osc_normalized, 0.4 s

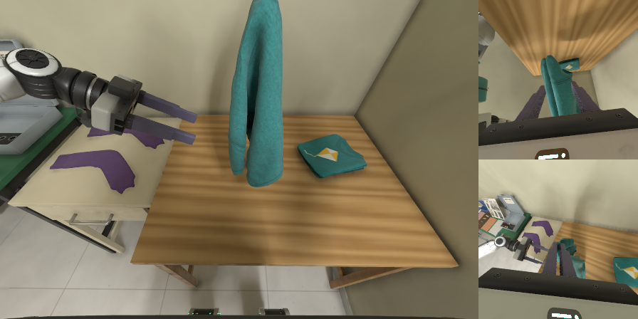R 498 -44 519, 52 51 -69, 30 -86 -41, 7. L 477 115 281, 9 -86 -50, 99 11 0, 67. Base. Head 0 49. Camera 148 0 543, 66 0 -75, 0 -100 0

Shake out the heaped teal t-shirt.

[-0.117, 0.005, -0.011, 0.021, -0.031, 0.266, 0.88, -0.018, 0.011, 0.008, -0.020, -0.002, -0.150, 0.00, 0.000, 0.000, 0.000, 0.000, 0.000]
